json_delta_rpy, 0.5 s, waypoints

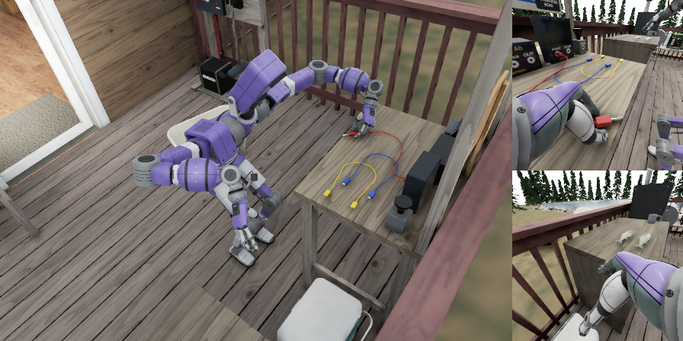R 481 -381 155, 54 20 -82, 34 -94 0, 96, tips 15 -12 123, 21 106 124, 4 106 125, -13 107 122. L 423 395 15, -38 -43 -82, -75 66 0, 20, tips 15 -22 124, 15 -72 125, 7 -44 74, -10 -40 66. Base. Camera 1031 -914 1256, -49 49 -72, 78 62 -10

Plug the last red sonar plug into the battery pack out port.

{"right": {"position": {"x": 0.4, "y": 0.5, "z": 0.8}, "thumb": {"thumb_x": 0.0, "thumb_y": 0.1, "thumb_z": 0.0}, "index": {"index_x": 0.0, "index_y": -0.1, "index_z": 0.0}, "ring": {"ring_x": 0.0, "ring_y": -0.1, "ring_z": 0.0}}, "left": {"position": {"x": 0.1, "y": 0.2, "z": 0.2}, "grip": 0.10, "thumb": {"thumb_x": 0.1, "thumb_y": -6.4, "thumb_z": 0.0}, "index": {"index_x": 0.1, "index_y": 8.6, "index_z": 0.1}, "middle": {"middle_x": 0.0, "middle_y": -0.1, "middle_z": 0.2}, "ring": {"ring_x": 0.0, "ring_y": -0.1, "ring_z": -0.2}}, "base": {"forward": -0.2, "left": -0.2, "turn_left": 0.0}}
